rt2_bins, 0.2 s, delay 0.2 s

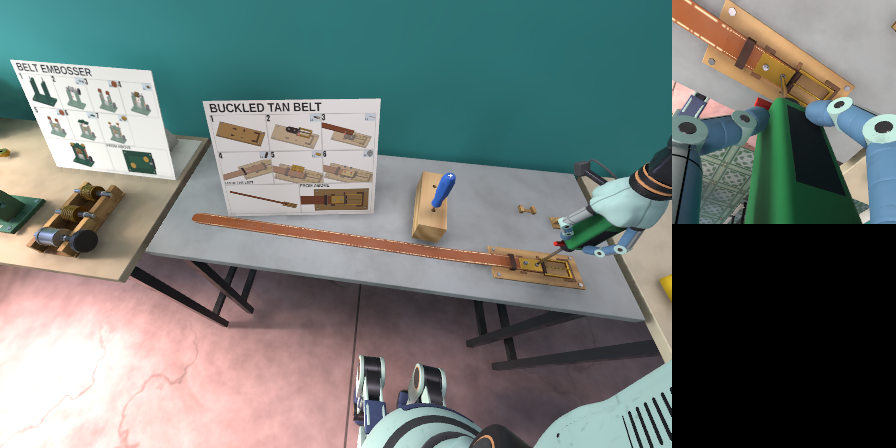R 383 -241 151, -2 -3 -100, 5 -100 3, 36, tips 0 -20 144, 24 13 146, -27 11 145. Base. Head 9 57. Camera 48 220 607, 53 8 -84, 15 -99 0

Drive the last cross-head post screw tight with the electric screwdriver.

0 128 128 130 128 128 130 217 128 128 128 128 128 128 129 129 127 128 128 128 128 128
